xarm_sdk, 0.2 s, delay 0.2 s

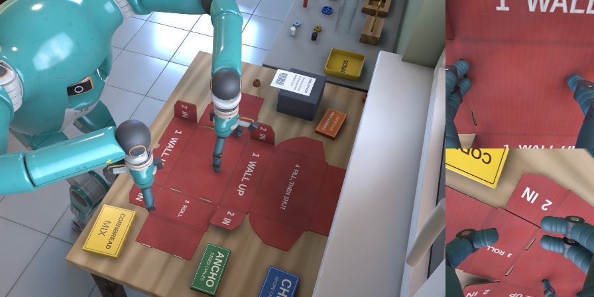R 521 -197 56, -6 10 -99, -72 69 12, 44, tips 0 -31 130, 12 29 131, -12 30 131. L 592 40 18, 1 0 -100, 19 -98 0, 115, tips 0 66 146, 12 -65 147, -12 -66 146. Base. Camera 1011 -631 1000, -34 53 -78, 84 54 0
right.set_servo_cartesian([520.8, -197.1, 55.8, 173.2, 1.7, -134.0])
right.set_gripper_position(295)
right.move_thumb(0.0, -31.2, 129.5)
right.move_index(11.5, 29.5, 130.9)
right.move_middle(-11.5, 29.8, 130.7)
left.set_servo_cartesian([592.5, 40.4, 17.9, 180.0, -0.6, 10.7])
left.set_gripper_position(773)
left.move_thumb(0.0, 66.0, 145.8)
left.move_index(11.5, -65.3, 146.8)
left.move_middle(-11.5, -66.3, 146.4)
base.move(0.0, 0.0, 0.0)

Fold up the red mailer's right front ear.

right.set_servo_cartesian([497.6, -206.4, 16.7, 174.4, 0.3, -127.5])
right.set_gripper_position(296)
right.move_thumb(0.0, -31.8, 129.2)
right.move_index(11.5, 30.0, 131.3)
right.move_middle(-11.5, 29.6, 130.8)
left.set_servo_cartesian([592.2, 42.9, 0.7, 179.6, -0.3, 10.8])
left.set_gripper_position(780)
left.move_thumb(0.0, 67.1, 146.1)
left.move_index(11.5, -71.3, 144.9)
left.move_middle(-11.5, -59.7, 148.8)
base.move(0.0, -0.1, 0.0)
